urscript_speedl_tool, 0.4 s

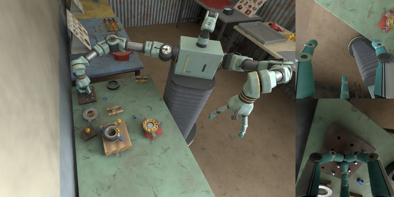R -391 901 819, 0 100 0, 94 0 34, 6, tips 0 -12 132, 9 5 132, -10 6 133. L 419 597 414, 0 100 0, -99 0 15, 142, tips 0 82 147, 71 -41 147, -71 -41 147. Base. Camera 928, 6 75 65, 100 -7 0

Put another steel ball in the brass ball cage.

speedl(in_tool([-0.150, 0.109, -0.035, 0.00, -0.01, -0.11]), a=5) # right
rq_move(255) # right
set_thumb([0.000, 0.000, 0.000]) # right
set_index([0.000, 0.000, 0.000]) # right
set_middle([0.000, 0.000, 0.000]) # right
speedl(in_tool([0.000, 0.000, 0.000, 0.00, 0.00, 0.00]), a=5) # left
rq_move(0) # left
set_thumb([0.000, 0.000, 0.000]) # left
set_index([0.000, 0.000, 0.000]) # left
set_middle([0.000, 0.000, 0.000]) # left
set_base([0.000, 0.000, 0.000])
